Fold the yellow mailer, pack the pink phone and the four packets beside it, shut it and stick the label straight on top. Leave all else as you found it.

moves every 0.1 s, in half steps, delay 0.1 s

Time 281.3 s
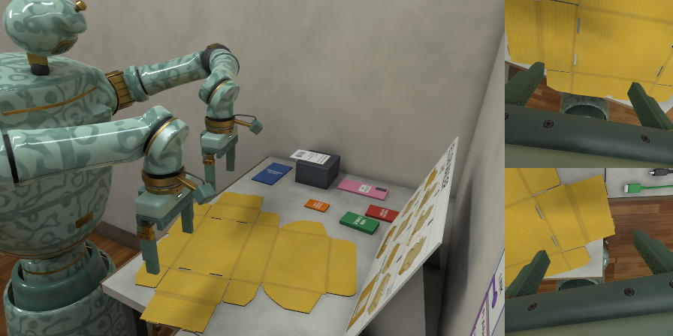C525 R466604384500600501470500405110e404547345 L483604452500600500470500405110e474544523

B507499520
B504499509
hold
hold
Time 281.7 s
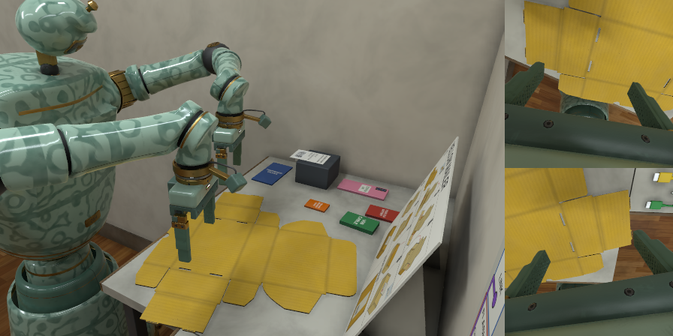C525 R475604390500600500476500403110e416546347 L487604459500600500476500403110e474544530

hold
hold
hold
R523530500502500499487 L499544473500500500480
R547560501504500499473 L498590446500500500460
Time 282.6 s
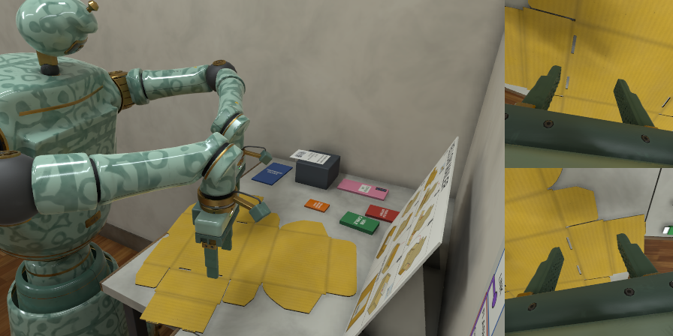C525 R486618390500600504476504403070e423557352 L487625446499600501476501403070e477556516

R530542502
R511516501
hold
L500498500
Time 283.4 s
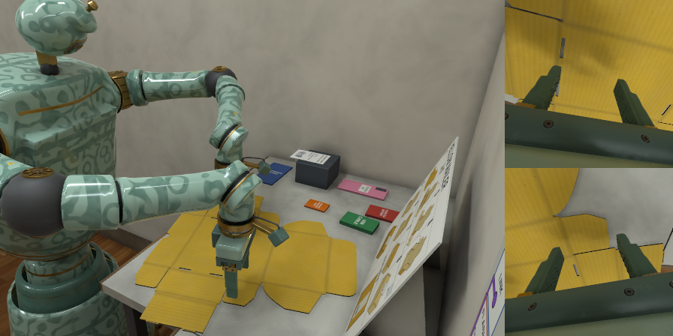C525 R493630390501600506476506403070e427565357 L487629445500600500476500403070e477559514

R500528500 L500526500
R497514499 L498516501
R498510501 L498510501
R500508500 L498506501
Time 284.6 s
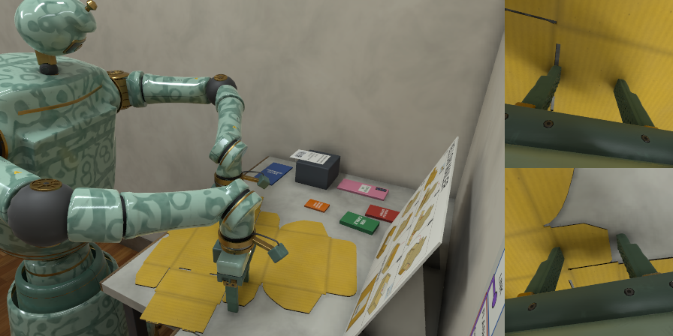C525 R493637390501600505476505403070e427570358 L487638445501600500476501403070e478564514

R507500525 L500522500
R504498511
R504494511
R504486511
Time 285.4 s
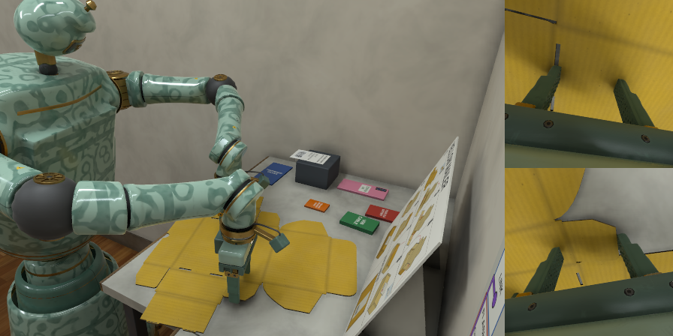C525 R494633392501600504476505403071e429568360 L487638445501600501476501403070e478564514

R511462539510500499500
R512466547514500497500
R515474556518498496500
R517486562521498495500
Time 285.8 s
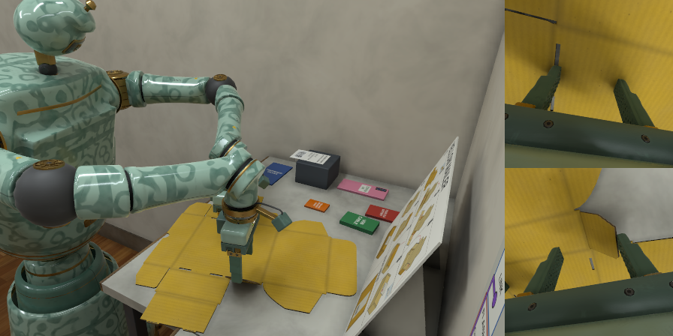C525 R495624398502600508476508403071e430563361 L487638445501600501476501403070e478564514

R517498562523500494500
R516514558526500495500
R513528551526500495500
R512540540523500494500 L500522500
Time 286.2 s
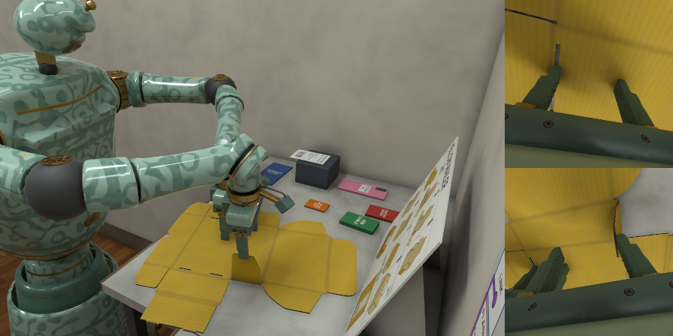C525 R498620411506597522477522405069e432564364 L487638445501600500476501403070e477564513

R509548533520500495500
R510538528516500497500
R506538519510500499500e500524506
R502532506e499512503
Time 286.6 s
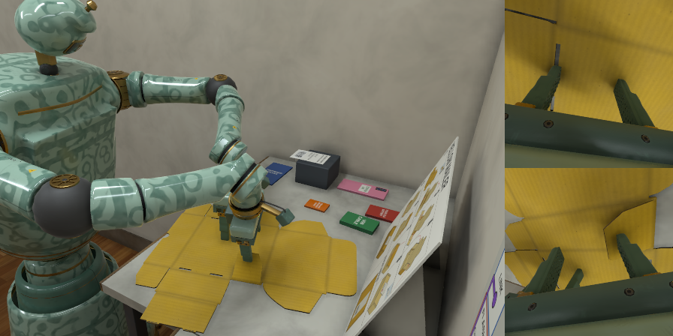C525 R500628418508593535478536409070e432573365 L487638445501600501476501403070e478564513

R493488479494500502500
R482444453486500503500
R466430438482500504500
R450442433483500506500
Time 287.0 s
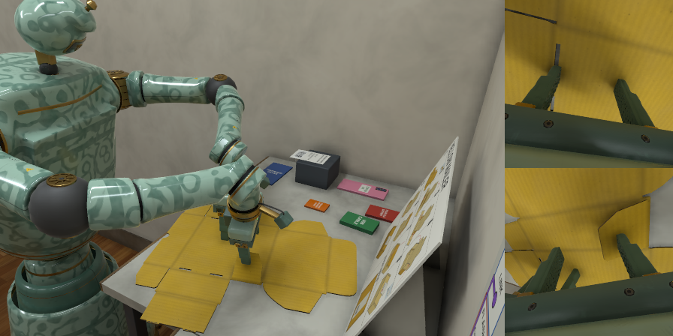C525 R499628416508594533478534409070e430569363 L487638445501600501476501403070e477564513

R438466430483500506500
R431492428485500505500
R430516425486500507500
R431534422486500507500
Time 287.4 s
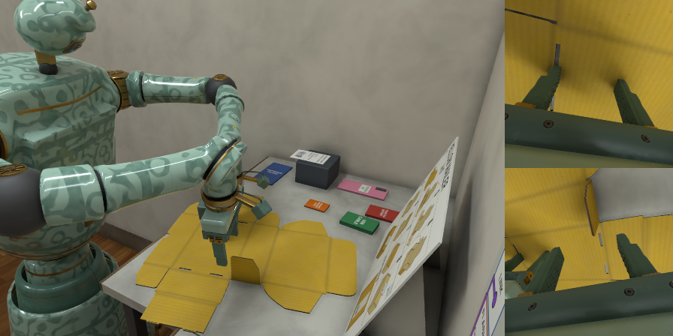C525 R486618400506598519477520405070e421561350 L487638445501600501476501403070e477564513

R430542420487500506500
R432542424489500506500
R441546433497500503500
R455548448506500500500
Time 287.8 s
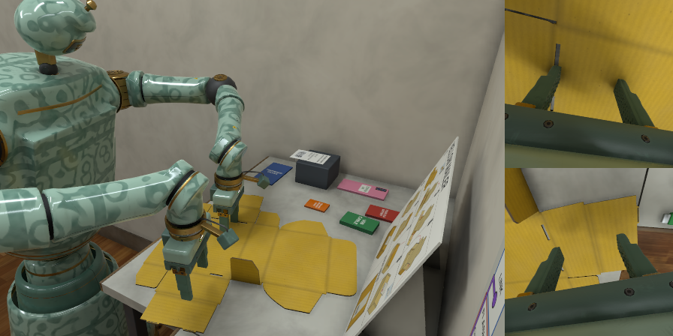C525 R471626383503599510476511403070e409563339 L487638445501600501476501403070e477564513

R474540469508500499500
R494528489
R502518499
R502512499
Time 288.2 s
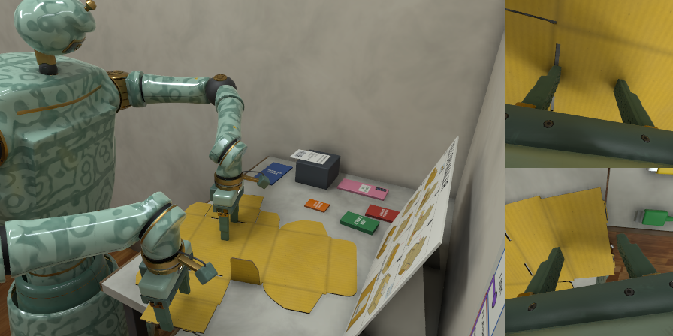C525 R465634376504599514476515404070e400568333 L487638445501600501476501403070e477564513

R502510499
R502510499
R502510499
R502508499
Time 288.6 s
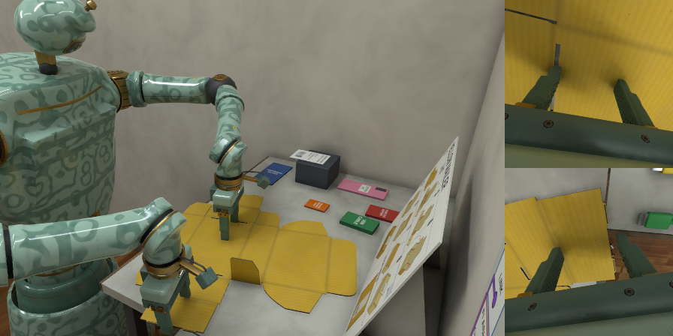C525 R465636376503599514476514404070e401569334 L487638445501600501476501403070e477564513

hold
hold
R505508513492500503500 L500524500
R508508525485500505500 L500526500
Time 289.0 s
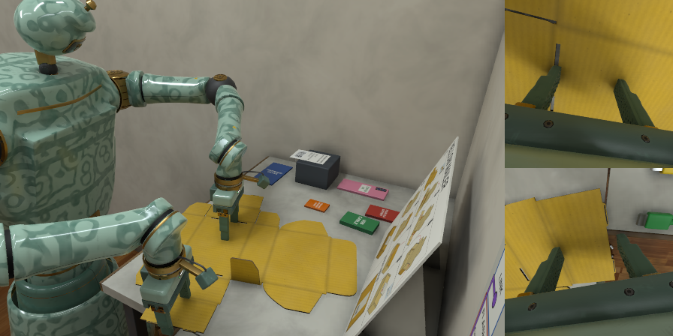C525 R465636376504599513476514404070e401569334 L487638445501600501476501403070e477564513

R508504523491498503500
R506500511
R505494509
R505488509
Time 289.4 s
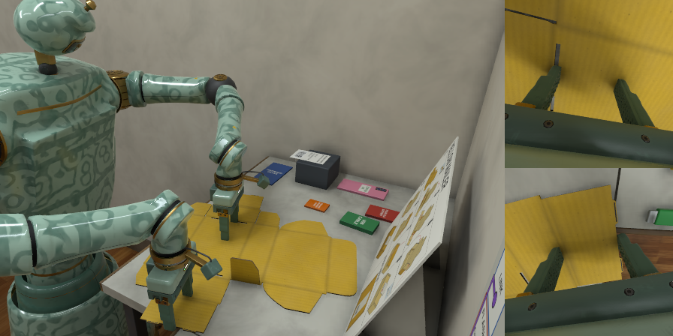C525 R465637379501600505476505403071e406568337 L487638445501600501476501403070e477564514

R506480511
R506474513
R506468519504500499500
R508464525506500498500
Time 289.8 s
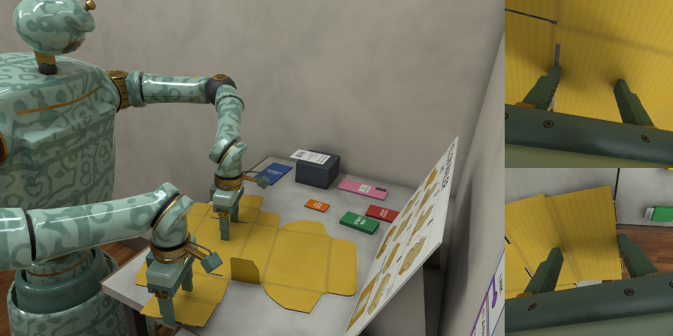C525 R465633379501600505476505403071e406566337 L487638445501600501476501403070e477564514

R511462532509500497500
R513462538512498498500
R515468544514498497500
R516476545514500497500
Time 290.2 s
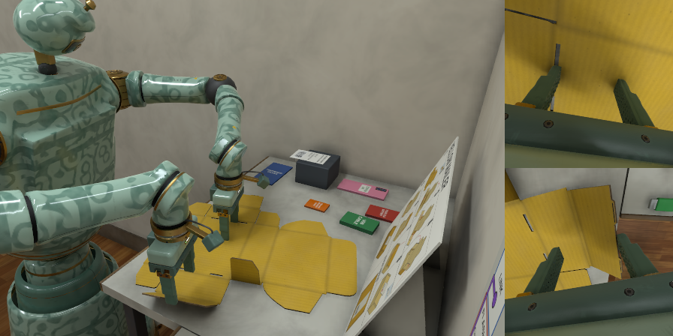C525 R466624384502600508476508403071e407562338 L487638445501600501476501403070e477564514

R517486549513500495500
R516496552511500496500
R516510552512498498500
R515524550512498498500e520514514
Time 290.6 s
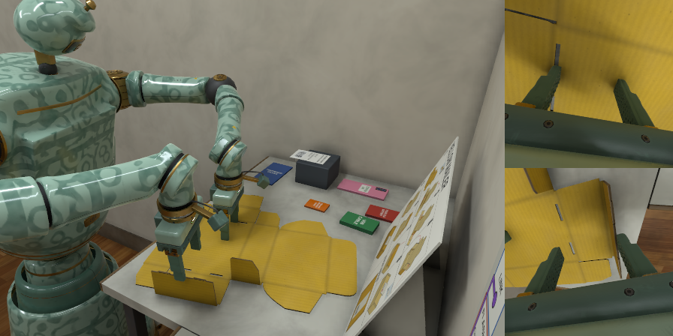C525 R469620394504599515476515404070e411560340 L487638445501600501476501403070e477564513

R516538545512500498500
R514552542512500498500
R512560534510500499500
R507542525
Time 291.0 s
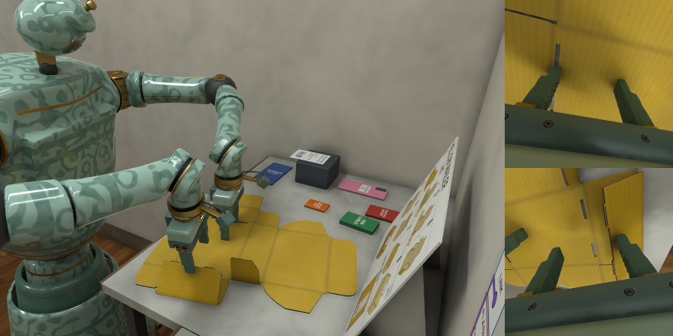C525 R472626404505597522477523405070e415565344 L487638445501600501476501403070e478564513

R499490498
R490436472496500501500
R471420459491500503500
R451432462489500504500
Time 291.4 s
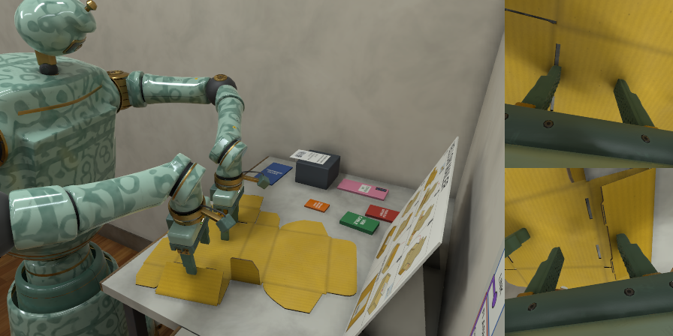C525 R471624404506597523477523406070e415564343 L487638445501600501476501403070e478564513

R429466478487500505500
R414502496485500505500
R416528508485500505500
R427548510487500505500
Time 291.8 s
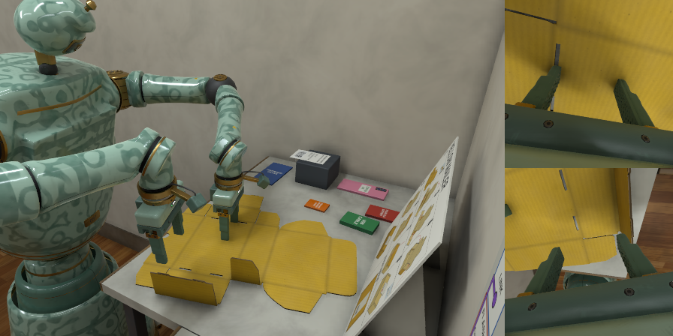C525 R456616399504599513476513404070e407556338 L487638445501600501476501403070e478564513

R456572509491500505500
R483588506
R497568503
R500538500
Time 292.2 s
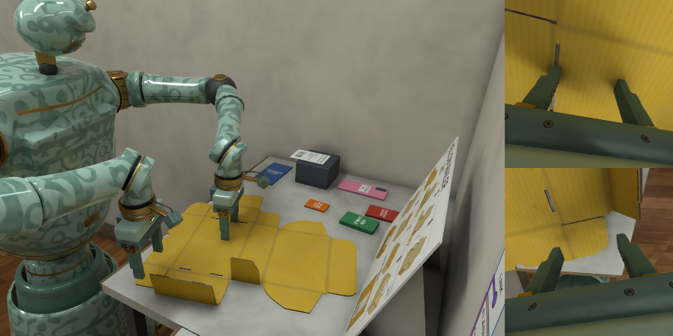C525 R446630401502600506476506403070e407561338 L487638445501600501476501403070e478564513

R502520499
R502514499
R502510499
R502508499
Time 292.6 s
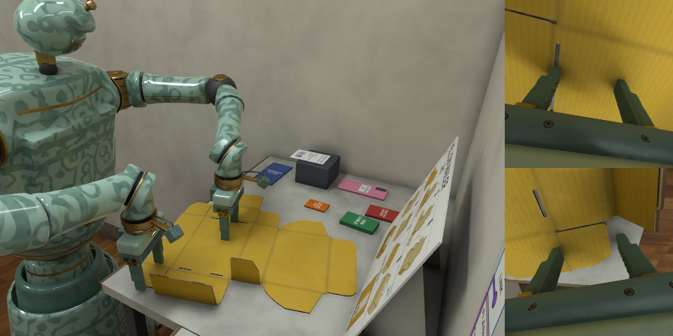C525 R446636402501600506476506403070e408565338 L487638445501600501476501403070e478564513

R504508499
R504508499
hold
hold
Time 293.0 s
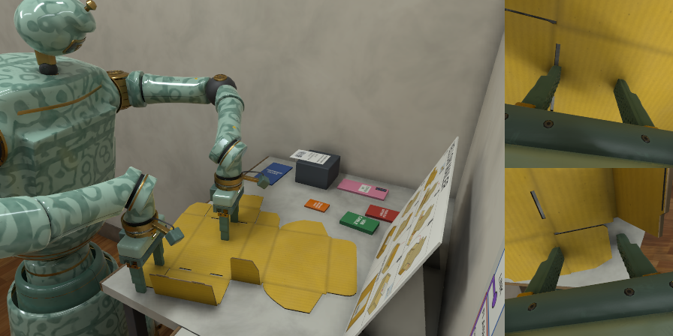C525 R446637401502600506476506403070e408566338 L487638445501600501476501403070e478564513

R505502513 L499528503
R508502525
R509500520502498499500
R506500511502498499500
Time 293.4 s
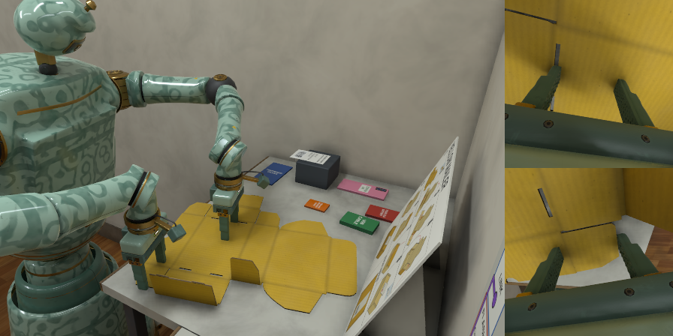C525 R446638404501600505476505403072e410566340 L487638445501600501476501403070e478564514

R506494511
R506486511
R506478513
R507474514
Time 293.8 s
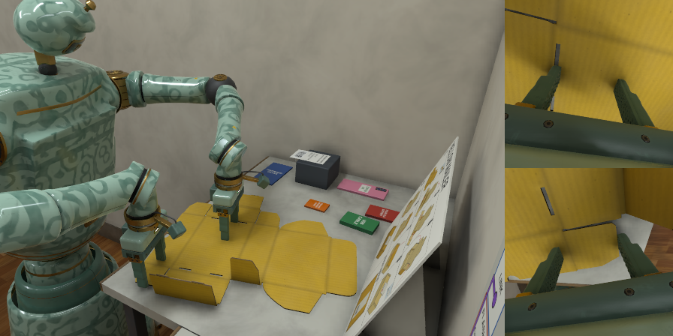C525 R446636404501600504476505403072e411564340 L487638445501600501476501403070e478564514

R509468520
R512462528506498498500
R515462537509498497500
R517466545513500495500
